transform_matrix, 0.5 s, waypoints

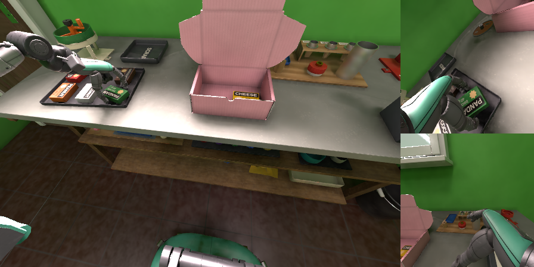R 502 -364 216, 37 62 -69, 93 -25 27, 96, tips 15 -12 123, 23 106 124, 6 106 125, -10 40 66, -21 39 60. L 556 394 21, 0 0 -100, -95 33 0, 67, tips 15 -6 124, 24 -87 126, 6 -88 126, -10 -40 66, -22 -39 60. Base. Head 10 41. Camera 176 15 362, 58 13 -80, 17 -98 -4
right matrix: 0.004 0.929 0.370 0.502 0.746 -0.249 0.617 -0.364 0.666 0.273 -0.694 0.216; gripper: 0.096; thumb: 0.015 -0.012 0.123; index: 0.023 0.106 0.124; middle: 0.006 0.106 0.125; ring: -0.010 0.040 0.066; little: -0.021 0.039 0.060
left matrix: -0.326 -0.945 -0.001 0.556 -0.945 0.326 0.001 0.394 -0.001 0.001 -1.000 0.021; gripper: 0.067; thumb: 0.015 -0.006 0.124; index: 0.024 -0.087 0.126; middle: 0.006 -0.088 0.126; ring: -0.010 -0.040 0.066; little: -0.022 -0.039 0.060
base: 0.000 0.000 0.000
head: 0.174 0.714

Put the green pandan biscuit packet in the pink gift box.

right middle: 0.005 0.106 0.125
left matrix: -0.326 -0.945 0.000 0.556 -0.945 0.326 0.001 0.394 -0.001 0.001 -1.000 0.021; gripper: 0.050; thumb: 0.015 -0.014 0.124; index: 0.024 -0.079 0.126; middle: 0.006 -0.078 0.126; little: -0.021 -0.039 0.060
